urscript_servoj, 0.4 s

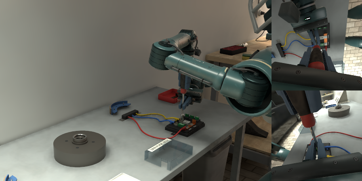R joints 55 40 -70 95 -47 51 -78, 427 4 101, -17 94 -29, 98 18 0, 7. L joints 103 15 -90 93 -77 92 -31, 428 2 198, 0 -1 -100, -95 32 0, 32. Torso joints 341. Base. Camera -339 1278 652, 60 -74 -31, -77 -64 2
servoj([0.9589, 0.6905, -1.2186, 1.6517, -0.8231, 0.8964, -1.3559]) # right
rq_move(239) # right
servoj([1.8028, 0.2692, -1.5702, 1.6224, -1.3411, 1.6141, -0.5400]) # left
rq_move(181) # left
set_torso([0.341])
set_base([0.000, 0.000, 0.0000])

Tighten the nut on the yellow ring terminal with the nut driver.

servoj([0.9591, 0.6904, -1.2191, 1.6539, -0.8261, 0.8958, -1.3589]) # right
rq_move(238) # right
servoj([1.7450, 0.2734, -1.5023, 1.6196, -1.3858, 1.6597, -1.4798]) # left
rq_move(255) # left
set_base([0.000, 0.000, -0.0003])
